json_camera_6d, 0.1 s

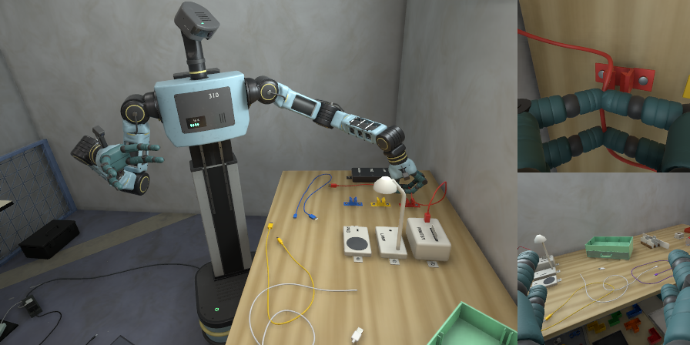R -303 -16 748, 84 21 -50, -53 51 -68, 112, tips 19 -66 131, 19 66 131, -19 66 131, -19 -66 131. L 534 71 1051, 47 83 31, -86 35 38, 0, tips 19 4 107, 19 -6 109, -19 -6 109, -19 5 108. Base. Camera 617, -11 -90 -43
{"right": {"position": [-0.303, -0.016, 0.748], "rotation": [-0.116, -0.834, -0.540, -0.530, 0.511, -0.677], "gripper": 0.112, "thumb": [0.019, -0.066, 0.131], "index": [0.019, 0.066, 0.131], "middle": [-0.019, 0.066, 0.131], "ring": [-0.019, -0.066, 0.131]}, "left": {"position": [0.534, 0.071, 1.051], "rotation": [-0.211, 0.442, -0.872, -0.857, 0.345, 0.382], "gripper": 0.000, "thumb": [0.019, 0.004, 0.107], "index": [0.019, -0.006, 0.109], "middle": [-0.019, -0.006, 0.109], "ring": [-0.019, 0.005, 0.108]}, "base": [0.000, 0.000, 0.000]}

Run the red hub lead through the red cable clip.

{"right": {"position": [-0.303, -0.016, 0.748], "rotation": [-0.117, -0.834, -0.539, -0.530, 0.511, -0.677], "gripper": 0.112, "thumb": [0.019, -0.066, 0.131], "index": [0.019, 0.066, 0.131], "middle": [-0.019, 0.066, 0.131], "ring": [-0.019, -0.066, 0.131]}, "left": {"position": [0.534, 0.086, 1.050], "rotation": [-0.204, 0.442, -0.874, -0.859, 0.347, 0.376], "gripper": 0.000, "thumb": [0.019, -0.006, 0.099], "index": [0.019, 0.012, 0.092], "middle": [-0.019, 0.011, 0.093], "ring": [-0.019, -0.011, 0.093]}, "base": [0.000, 0.000, 0.000]}
